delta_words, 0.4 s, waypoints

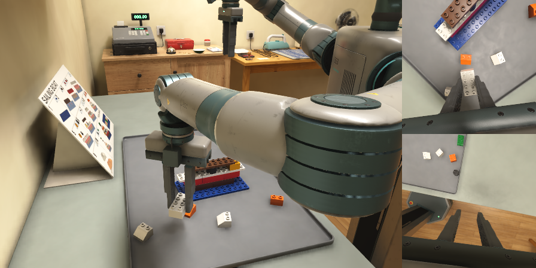R 109 202 1199, 0 100 0, -32 0 95, 43. L -47 423 536, 0 100 0, 96 0 -28, 31. Camera 1295, 0 42 91, 100 0 0

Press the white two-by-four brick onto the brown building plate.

R right 0 L right 43 up 38 away 95 cw 31 close 30
